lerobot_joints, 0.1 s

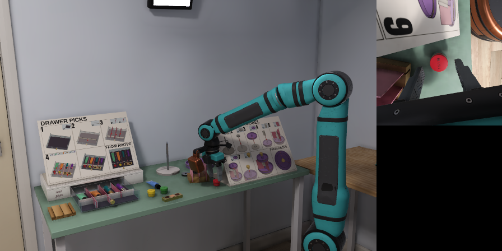R joints -8 -5 121 -7 66 -64, 558 43 48, -4 -12 -99, -97 25 0, 56. Base. Camera -419 1305 618, 66 -73 -20, -75 -67 -2
{"j1.pos": -8.0, "j2.pos": -4.7, "j3.pos": 121.2, "j4.pos": -7.4, "j5.pos": 66.5, "j6.pos": -64.2, "grip.pos": 51, "forward.pos": 0.0, "left.pos": 0.0, "turn_left.pos": 0.0}

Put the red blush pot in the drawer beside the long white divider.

{"j1.pos": -8.0, "j2.pos": -4.1, "j3.pos": 122.3, "j4.pos": -7.4, "j5.pos": 64.8, "j6.pos": -64.0, "grip.pos": 51, "forward.pos": -0.1, "left.pos": -0.1, "turn_left.pos": 0.0}
